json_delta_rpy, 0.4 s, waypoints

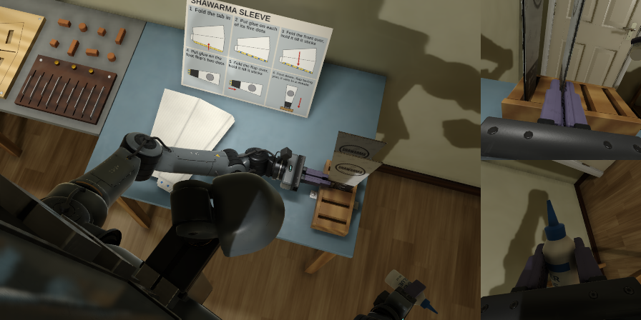R 410 -407 916, 78 -32 -54, -60 -14 -78, 39. L 558 -77 854, 34 -94 -2, -94 -34 0, 8. Base. Camera 95 -110 2091, 28 20 -94, 57 -82 0

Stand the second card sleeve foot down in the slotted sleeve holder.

{"right": {"position": {"x": -0.4, "y": 1.1, "z": 0.1}, "grip": 0.01}, "left": {"position": {"x": 7.6, "y": 46.2, "z": 0.4}, "rotation": {"roll": -0.1, "pitch": -0.1, "yaw": -0.1}, "grip": 0.28}, "base": {"forward": -0.1, "left": 0.0, "turn_left": 0.0}}
